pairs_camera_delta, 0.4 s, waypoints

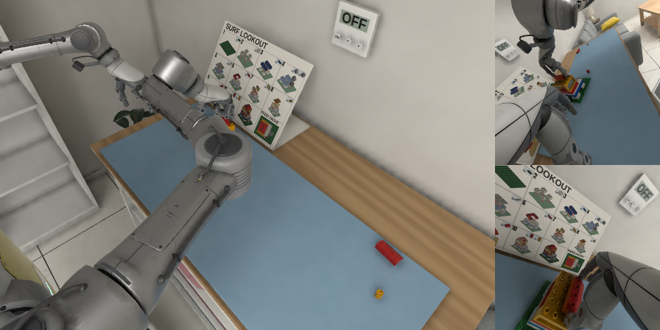R -90 -136 1005, 0 68 73, 93 -26 25, 41, tips 12 11 134, 17 88 135, 7 48 68, -11 46 60. L -347 -186 1055, 0 69 73, -95 -22 20, 52, tips 11 -4 134, 16 -97 135, 7 -47 80, -11 -43 71. Base. Camera 1585, 0 -69 -73

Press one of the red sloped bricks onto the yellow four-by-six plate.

R: position x=+0 y=+0 z=+0 rotation rx=-0.1 ry=-0.1 rz=+0.0 grip=+10 thumb thumb_x=-1 thumb_y=-7 thumb_z=+0 index index_x=+0 index_y=+9 index_z=+1 middle middle_x=+0 middle_y=-2 middle_z=+5 ring ring_x=+0 ring_y=-1 ring_z=+5 | L: position x=+0 y=+0 z=-1 grip=+1 thumb thumb_x=+0 thumb_y=+1 thumb_z=+0 index index_x=+0 index_y=+0 index_z=+0 middle middle_x=-1 middle_y=+0 middle_z=-1 ring ring_x=+0 ring_y=+0 ring_z=+0
